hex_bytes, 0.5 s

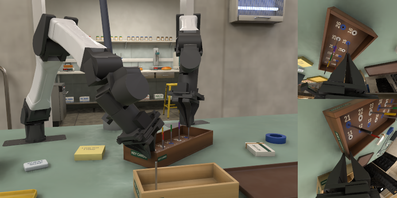R -2 219 624, 61 77 17, 55 -57 61, 15. L 122 188 793, -12 96 -24, 89 -1 -46, 3. Camera 262, 0 14 99, 100 1 0

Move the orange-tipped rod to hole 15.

800800800800800800CDE8197EE81480880F806FFF
